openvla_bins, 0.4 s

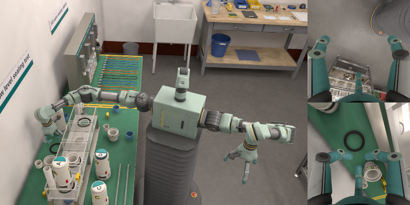R -643 234 1774, 1 71 71, 55 58 -60, 30, tips 0 -23 133, 20 11 132, -20 11 133. L 423 311 1327, -5 78 63, -81 -39 43, 142, tips 0 82 147, 71 -41 147, -71 -41 147. Base. Camera 1447, 5 -78 -63

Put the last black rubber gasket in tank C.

128 140 183 133 109 112 54 128 128 128 128 128 128 128 128 128 128 128 128 128 128 128 255 128 128 128 128 128 128 128 128 128 128 128 128
